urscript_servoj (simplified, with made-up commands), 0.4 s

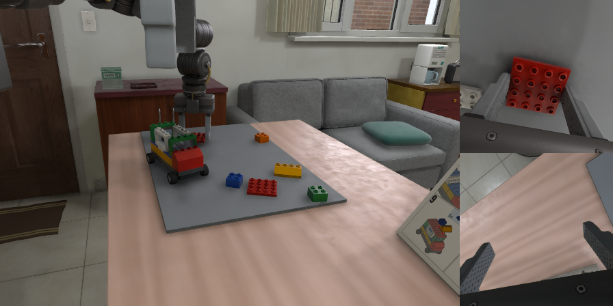R joints 147 2 -135 110 -33 42 -164, 457 -74 1161, 0 0 -100, 0 100 0, 110. L joints 97 75 -121 101 -65 -3 22, 396 549 860, 0 0 -100, 100 -5 0, 63. Torso joints 762. Base. Camera 510 -375 1184, -1 92 -38, 100 2 2
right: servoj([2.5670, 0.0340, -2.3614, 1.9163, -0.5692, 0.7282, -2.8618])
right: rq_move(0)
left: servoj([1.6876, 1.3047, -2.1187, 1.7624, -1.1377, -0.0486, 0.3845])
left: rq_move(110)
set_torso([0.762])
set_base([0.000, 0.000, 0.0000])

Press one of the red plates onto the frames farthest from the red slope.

right: servoj([2.5669, 0.0349, -2.3620, 1.9168, -0.5691, 0.7275, -2.8624])
left: servoj([1.8637, 1.3329, -2.0119, 2.0524, -1.3982, -0.0117, 0.3493])
left: rq_move(138)
set_base([0.000, 0.000, 0.0002])
